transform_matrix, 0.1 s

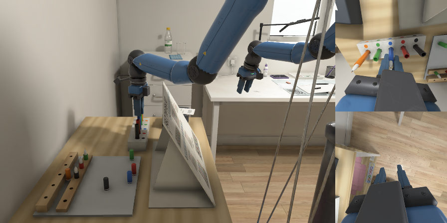R 657 81 953, 30 9 -95, 43 -90 5, 34. L 422 577 920, 0 0 -100, -95 30 0, 15. Base. Camera -696 461 1345, 94 0 -35, 0 -100 1
right matrix: 0.849 0.433 0.303 0.657 0.425 -0.900 0.095 0.081 0.314 0.048 -0.948 0.953; gripper: 0.034
left matrix: -0.305 -0.952 -0.004 0.422 -0.952 0.305 -0.001 0.577 0.002 0.003 -1.000 0.920; gripper: 0.015
base: 0.000 0.000 0.000

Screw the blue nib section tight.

right matrix: 0.849 0.433 0.303 0.657 0.425 -0.900 0.095 0.081 0.314 0.048 -0.948 0.952
left matrix: -0.472 -0.882 -0.003 0.423 -0.882 0.472 0.000 0.578 0.002 0.002 -1.000 0.920; gripper: 0.007
